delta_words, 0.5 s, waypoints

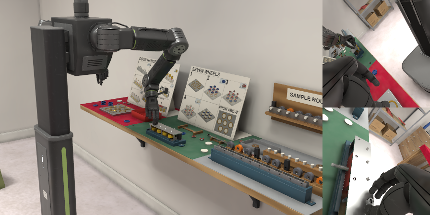R -27 571 1813, -1 100 1, 11 1 -99, 18, tips 13 24 104, 20 55 105, 5 55 105, -8 34 55, -18 33 50. L -344 460 2191, 0 100 0, -47 0 88, 18, tips 13 -18 104, 13 -61 106, 6 -37 62, -8 -34 55, -18 -33 50. Base. Camera 640, 0 27 96, 100 -1 0

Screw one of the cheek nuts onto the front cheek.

R down 3 away 1 tipnear 1 ccw 19t500500500i500500500m500500500r500500500l500500500 L right 0 tipaway 0 close 1t500500500i500500500m500500500r500500499l500500500 B500500500
